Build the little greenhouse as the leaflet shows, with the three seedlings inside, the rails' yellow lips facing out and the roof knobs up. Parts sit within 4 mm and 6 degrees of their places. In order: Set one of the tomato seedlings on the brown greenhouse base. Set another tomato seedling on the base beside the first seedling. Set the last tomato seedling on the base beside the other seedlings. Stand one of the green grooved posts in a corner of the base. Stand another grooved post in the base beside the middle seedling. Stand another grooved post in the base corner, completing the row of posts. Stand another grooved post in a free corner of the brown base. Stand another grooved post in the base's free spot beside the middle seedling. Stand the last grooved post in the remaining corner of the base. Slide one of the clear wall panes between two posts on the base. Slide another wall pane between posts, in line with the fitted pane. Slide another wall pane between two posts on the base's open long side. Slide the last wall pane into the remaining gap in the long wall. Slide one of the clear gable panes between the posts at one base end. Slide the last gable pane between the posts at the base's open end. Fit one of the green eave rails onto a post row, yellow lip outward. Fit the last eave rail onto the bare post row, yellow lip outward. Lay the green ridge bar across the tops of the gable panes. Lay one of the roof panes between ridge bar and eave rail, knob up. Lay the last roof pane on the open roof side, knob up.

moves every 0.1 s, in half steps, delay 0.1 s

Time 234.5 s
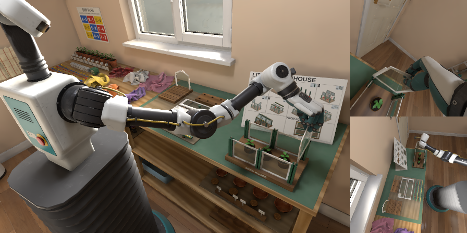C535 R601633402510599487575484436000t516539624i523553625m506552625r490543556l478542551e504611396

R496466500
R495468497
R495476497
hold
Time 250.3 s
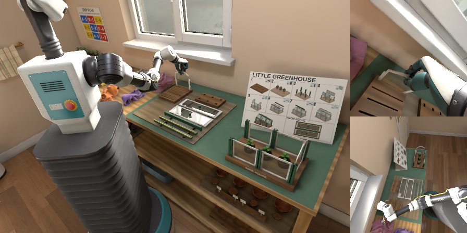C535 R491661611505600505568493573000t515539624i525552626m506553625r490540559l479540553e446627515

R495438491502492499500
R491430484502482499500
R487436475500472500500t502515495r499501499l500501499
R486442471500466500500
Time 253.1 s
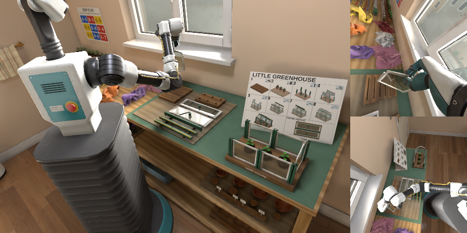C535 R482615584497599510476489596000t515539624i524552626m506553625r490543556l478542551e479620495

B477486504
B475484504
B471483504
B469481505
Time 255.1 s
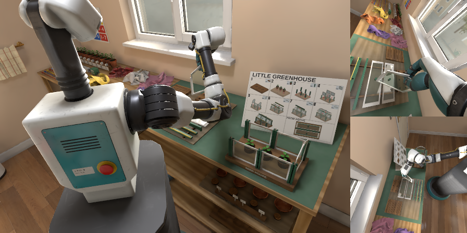C535 R521615512496599510467489594000t516539624i524552626m506554625r490543556l478542551e525620425

B455473507
B455473507
B457474507
B458474507
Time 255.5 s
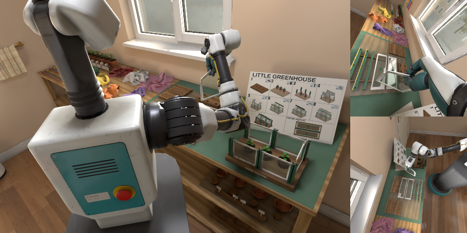C535 R533615493496599510465489593000t516539624i524552626m506554625r490543556l478542551e540620403

B460476507
B462477506
B464478506
B466480505
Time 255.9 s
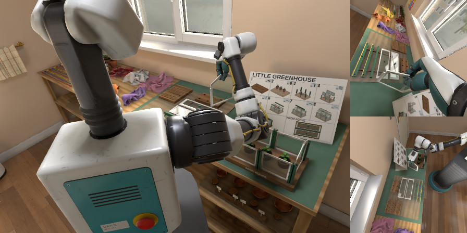C535 R542615478496599510463489592000t516539624i524552626m506554625r490543556l478542551e551620390

B468481505
B471482505
B473484504
B475485504
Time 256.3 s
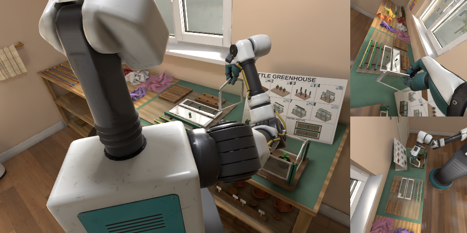C535 R550615467496599510462489592000t516539624i524552626m506554625r490543556l478542551e560620379

B479487504
B482489503
B485491502
B488493502
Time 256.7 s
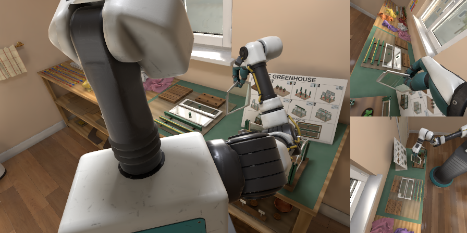C535 R555615460496599510461489591000t516539624i524552626m506554625r490543556l478542551e564620374

B491495501
B494496501
hold
Rt503515495m500494497
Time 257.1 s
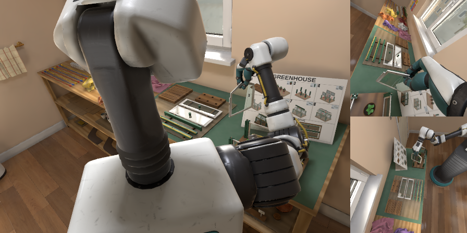C535 R557615457496599510460489591000t516539624i524552626m506554625r490543556l478542551e567620370

hold
hold
hold
hold
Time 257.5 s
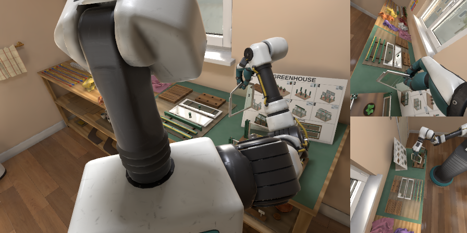C535 R557615457496599510460489591000t516539624i524552626m506554625r490543556l478542551e567620370

R495506487500492500500
R490516478500484500500
R490526470500476500500
R488530464500472500500
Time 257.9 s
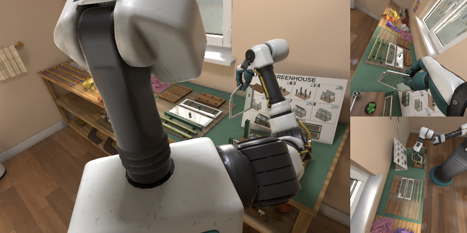C535 R556618454495599509453489588000t516539624i524552626m506554625r490543556l478542551e571621366

R487532462498470501500
R486530467498472501500
R488524472500476500500
R492518477500482500500
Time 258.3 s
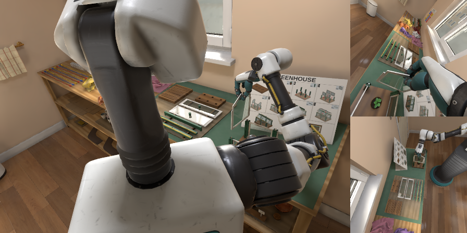C535 R554625448494600507438490578000t516539624i524552626m506554625r490543556l478542551e577622360

R495508485
hold
hold
hold
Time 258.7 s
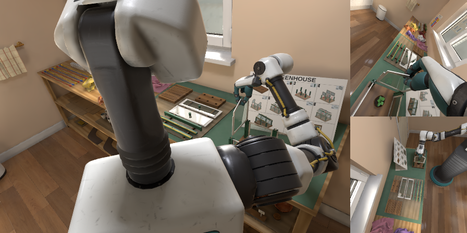C535 R553627445493600507432490572000t516539624i524552626m506554625r490543556l478542551e579622357

R497496499
R498500501499498498500
hold
R497500499
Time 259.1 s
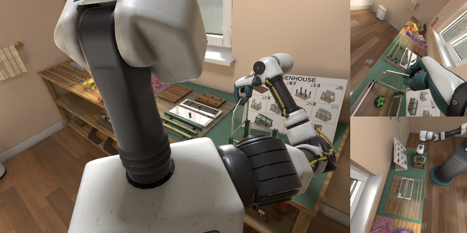C535 R553628445493600507431491572000t516539624i524552626m506554625r490543556l478542551e579622358

R499502496
R499506496
R499506498
R497506499
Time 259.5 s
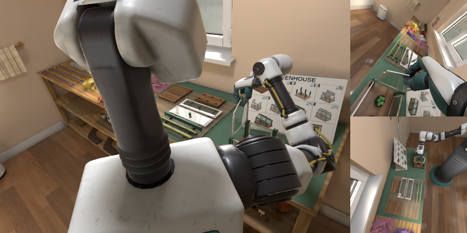C535 R553629445494600506431491572000t516539624i524552626m506554625r490543556l478542551e578623357

R497508499
R497508499
R499508496
R499506496
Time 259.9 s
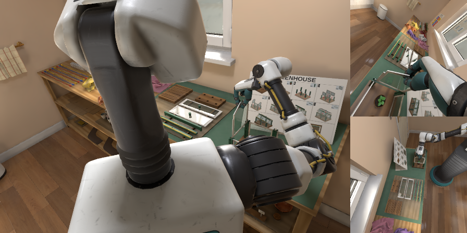C535 R553632445494600506431491572000t516539624i524552626m506554625r490543556l478542551e578624357

R497506497
R497508499
R497506499
hold
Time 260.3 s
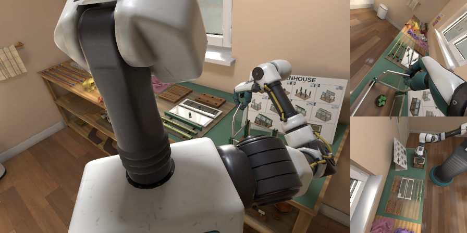C535 R553634445494600506431491572000t516539624i524552626m506554625r490543556l478542551e578625356

hold
hold
R499510496
R499526496
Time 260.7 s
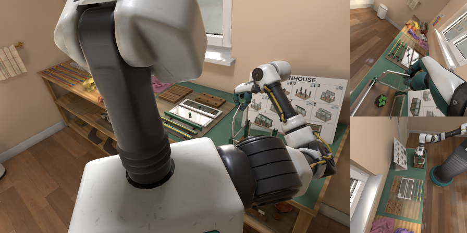C535 R553636445494600506431491572000t516539624i524552626m506554625r490543556l478542551e578625355

R499538498
R497544499
R497546499
R499548496
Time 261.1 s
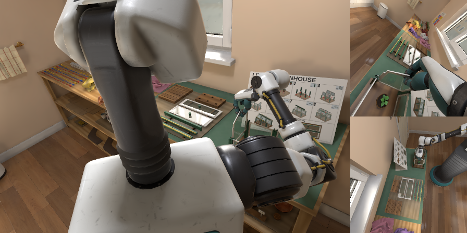C535 R553645445494600506431491572000t516539624i524552626m506554625r490543556l478542551e577629353

R499544496
R499536498
R499526498
R497520497
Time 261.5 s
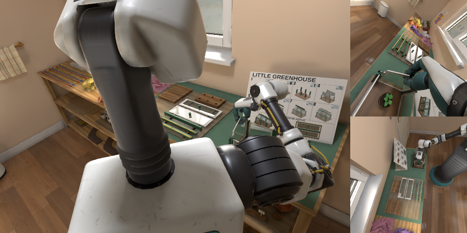C535 R553654445494600506431491572000t516539624i524552626m506554625r490543556l478542551e575631351

R497512497
R497506499
R499500498
hold
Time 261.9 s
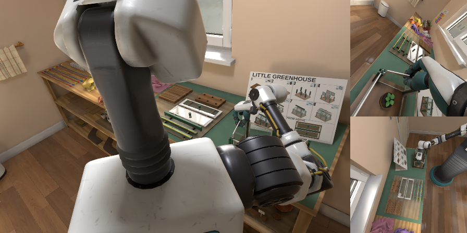C535 R553657445494600506431491572000t516539624i524552626m506554625r490543556l478542551e574633350

hold
R497498499500502500500
hold
hold
Rt502512496i498494498m500495498
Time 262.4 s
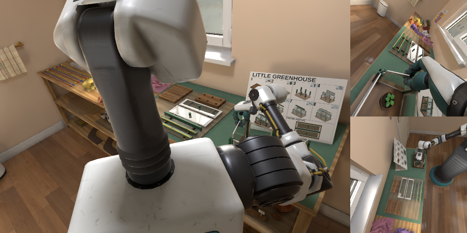C535 R553657445494600506432491572000t515539625i524552626m506554625r490543556l478542551e574633350

Rt501504499i499498499m500498499
Rt500499500i500501500m500501500
Rt500497500i500503500m500503500
Rt500495500i500506500m500505500
Rt500492500i500510500m500508500r500498504l500498504
Rt500495500i500507500m500505500r500499503l500499503
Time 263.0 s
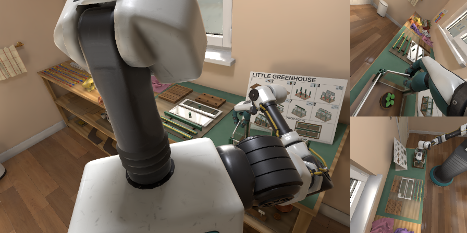C535 R553657445494600506432491572007t515535625i524556626m506558625r490543556l478542551e574633350

Rt500498500r500498506l501498506
R499492496
R499472498l500500503
R499450498t500495500i500505500m500505500r500500502l500500502
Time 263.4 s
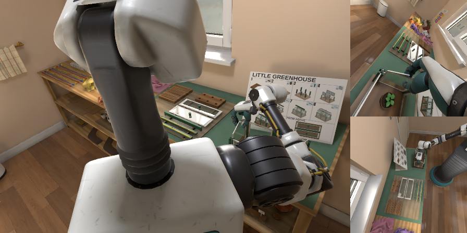C535 R553655445494600506432491573016t515532625i524562626m506562625r490540562l479539557e575632350

R499438496501494497500r500500502
R499440496503486497500r500500502
R502456495504478494500r500500502l501500501
R502474495504472492500r500500502
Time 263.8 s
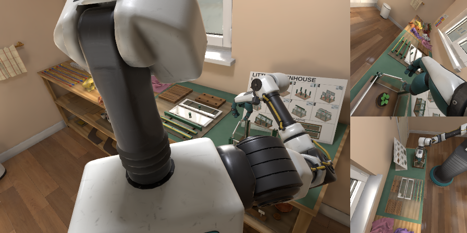C535 R553645445495600508427491568025t515527625i524567626m506567625r490540564l478539559e577629353

R504484494504470492500
R504488494504474494500
R504490494502478495500
R500490494502484495500
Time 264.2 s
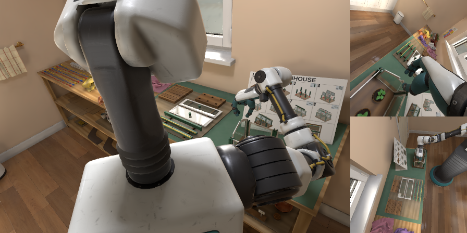C535 R555642444498599510414493551025t515527625i524567626m506567625r490540566l479539560e577626356

R499492496501492497500
hold
hold
hold
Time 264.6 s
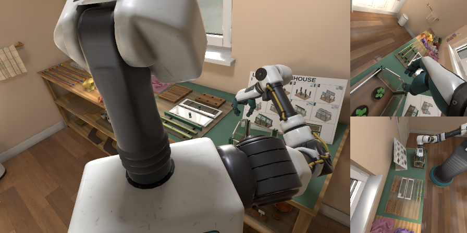C535 R555642444499599510412494546025t515527625i524567626m506567625r490540566l479539560e577625357

B501500503
B505499514
B511498528
B517498542
B522498553
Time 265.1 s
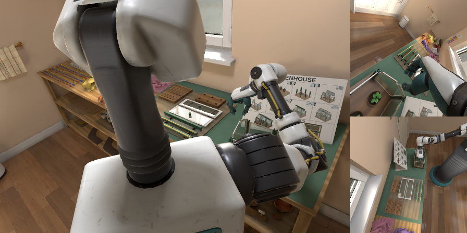C535 R547641450498599511409494541025t515527625i524567626m506567625r490540566l479539560e572625369

B526497563
B528497569
B528497571
B528497571
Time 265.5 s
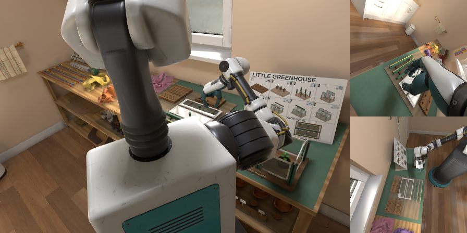C535 R520642470497599510403494525025t515527625i524567626m506567625r490540566l479539560e560625390

B527497567
B524498559
B520498550
B515498537
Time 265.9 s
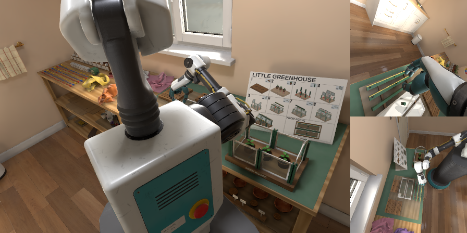C535 R484642486495599509400495505025t515527625i524567626m506567625r490540566l479539560e540625416

B509499523
B503500509
hold
hold
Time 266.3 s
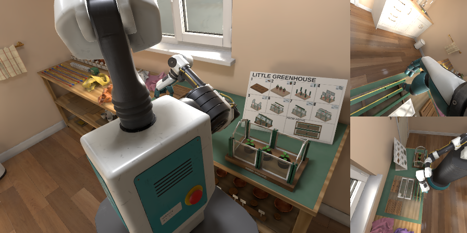C535 R469641490495599509400495498025t515527625i524567626m506567625r490540566l479539560e531625424

hold
hold
hold
hold
